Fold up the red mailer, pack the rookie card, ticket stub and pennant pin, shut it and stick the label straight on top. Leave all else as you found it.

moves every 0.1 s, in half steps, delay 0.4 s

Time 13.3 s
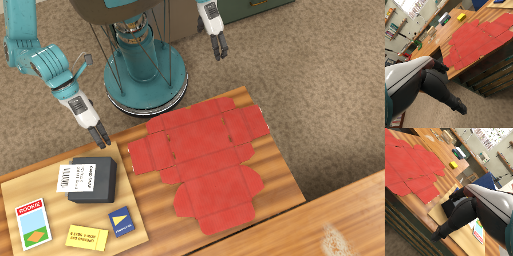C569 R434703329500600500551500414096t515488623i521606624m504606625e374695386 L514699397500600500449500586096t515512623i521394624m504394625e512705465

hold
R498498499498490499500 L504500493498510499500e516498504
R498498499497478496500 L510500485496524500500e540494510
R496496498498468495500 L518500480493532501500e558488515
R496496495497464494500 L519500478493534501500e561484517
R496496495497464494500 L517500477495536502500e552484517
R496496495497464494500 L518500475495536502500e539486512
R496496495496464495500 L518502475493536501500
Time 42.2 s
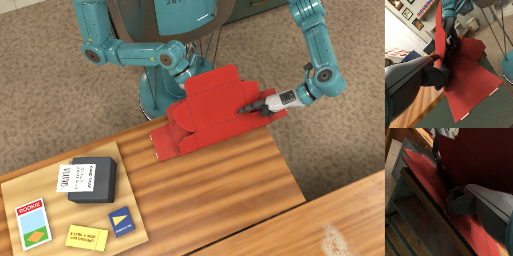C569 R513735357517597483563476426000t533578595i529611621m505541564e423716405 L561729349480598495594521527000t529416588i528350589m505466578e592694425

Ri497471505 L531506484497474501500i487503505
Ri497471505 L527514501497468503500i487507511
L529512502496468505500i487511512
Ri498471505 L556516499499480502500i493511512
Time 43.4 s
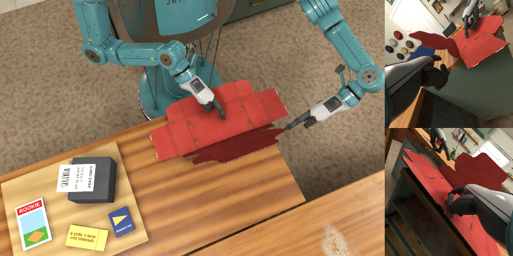C569 R513735357517597483563476426000t533578595i529610621m505541564e423716405 L593727343479597487582525552000t529416588i526357598m505466578e598686424

L500492513502498501500
hold
hold
Ri497471505
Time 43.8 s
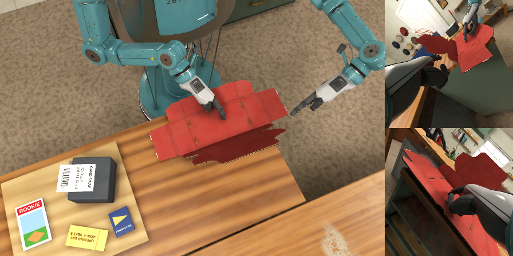C569 R513735357517597483562476426000t533578595i529610621m505541564e423716405 L594721354481597485577524559000t529416588i527357597m505466578e604688439

Lt501500501m500500502
L500502500t508497501m500496516
Lt516492500m499458547
Ri497470506 Lt521487495m499405539
Lt519485488m499390506
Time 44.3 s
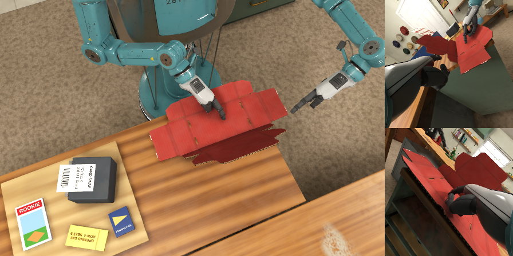C569 R513735357517597483563476426000t533578595i529610621m505541564e423716405 L594721354481597486577524559000t529416588i527357597m505466578e604688439

Lt512486485m500420478
Lt504490487
Lt501496493i499503504m500492492
Ri497470505 Lt502508505i494521518m499521514
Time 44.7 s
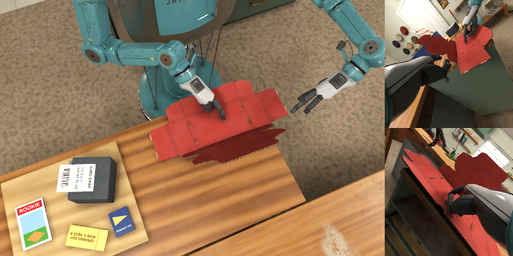C569 R513735357517597483563476426000t533578595i529610621m505541564e423716405 L594721354481597486577524559020t551405586i527357597m504382626e604688439

Lt497523513i490552530m499569520
Lt487537513i492581524m501599488
Lt473545504i497571510m503581459
Lt471540495i500542499m502540455
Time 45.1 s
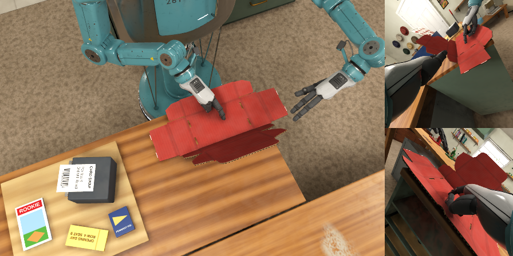C569 R513735357517597483563476426000t533578595i529610621m505541564e423716405 L594721354481597486577524559024t555397575i525362603m504353608e604688439

Lt479526496m501509477
Lt491510497i500505499m500503492
Lt496504498i500505499m500500495
R491526507 L484494514t498502498
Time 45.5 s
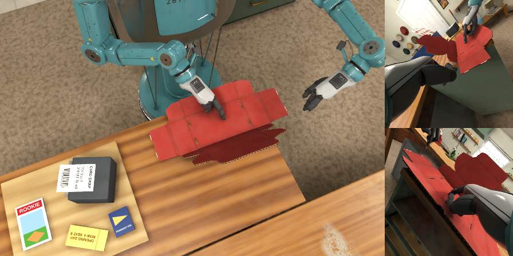C569 R513735357517597483563476426000t533578595i529610621m505541564e423716405 L594721354481597486577524559000t533443585i517444627m506455585e604688439

R491520507 L456482539i500504499
R492512510 L436474560497500501500
R493508508 L426474569492502504500
R494506504 L424478570487504506500
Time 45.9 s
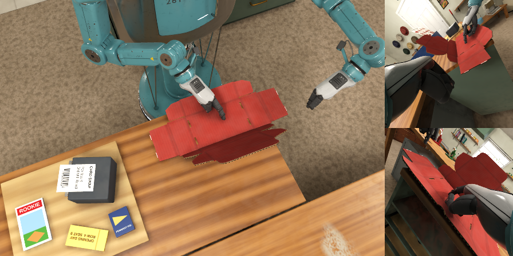C569 R513735357517597483563476426000t533578595i529610622m505541564e423716405 L593721355481597486577524559000t522455581i517450625m506456575e604689441

R494502504i498480502 L419482571480508508500
R490502498507490509500i498484501 L415490571475510510500
R481500487505478508500i499490501 L411500570474512512500
R477500477502468507500i500495500 L407510564474512512500
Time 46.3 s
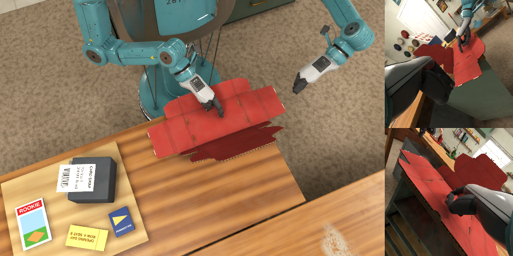C569 R513733357515598484563478426000t533578595i528598625m505541564e425716404 L578715368480596481577528557000t521455581i517452625m506456575e604691457

R475498470502462505500i499500500 L405522557473512509500
R477496468503462503500i499503500 L405534546473510511500
R480492467502462501500i500506500 L405542534473510511500
R482490466500462500500i501516497 L408544518473512509500
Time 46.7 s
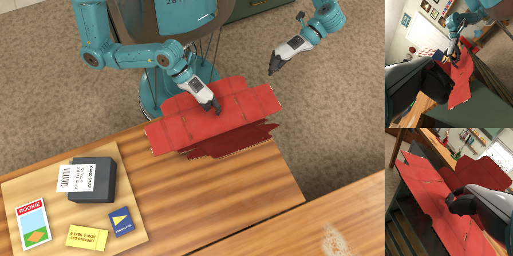C569 R510731355514598487573481434000t533578595i528589626m505541564e421715397 L559715382471589465579543544000t521455581i517452625m506456575e598694476

R483490464500464500500i502516496 L415546501475512510500
R486492463502464501500i501513496 L426542488480508508500
R488494462502462501500 L435536479490504505500
R491496461500462500500i500503499 L454524481
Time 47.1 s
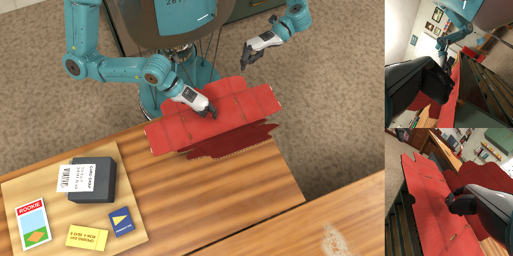C569 R506730348516598492590482460000t533578595i528600624m505541564e411708383 L536723388461577449578557526000t521455581i517452625m506456575e583701486

R495502460500462500500 L478512490500502500500
R500504460500464500500 L496502499
R502506460500464500500
R505510463502462501500
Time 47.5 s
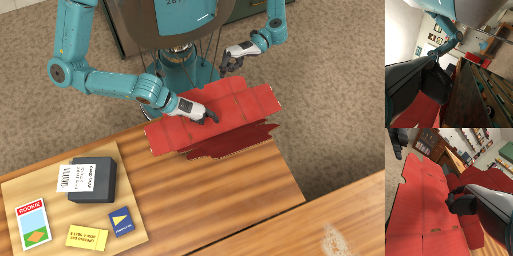C569 R504729341516599496597483482000t533578595i529609621m505541564e407699371 L525729384458572445577561520000t521455581i517452625m506456575e573708483

R506510466503462499500
R509508469501466498500
R508508473500468500500
R507512481499476502500 L497502490
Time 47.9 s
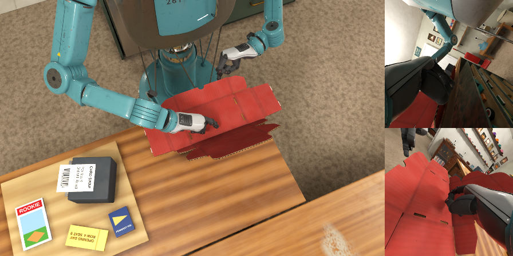C569 R504730333517599501598483508000t533578595i529610621m505541564e412694362 L524729384457572445577560519000t521455581i517452625m506456575e573708482

R503520491500488500500 L495506473
R501528498 L497508461
R500534500 L504506459
R500532500 L509500463
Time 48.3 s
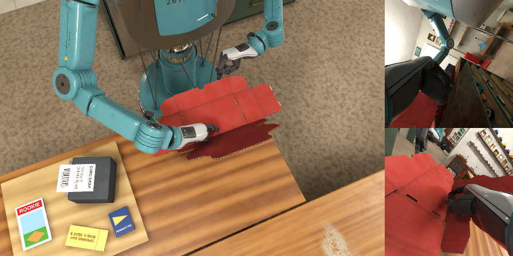C569 R506732327516598506594483530000t533578595i529610621m505541564e420692357 L524729383457572445577560519000t521455581i517452625m506456575e573708482

L512496466
R498524506i503496502 L512490466500496500500i499497501
Ri503496502 L510482465500492500500i499495502
Ri503495502 L512476462503490499500
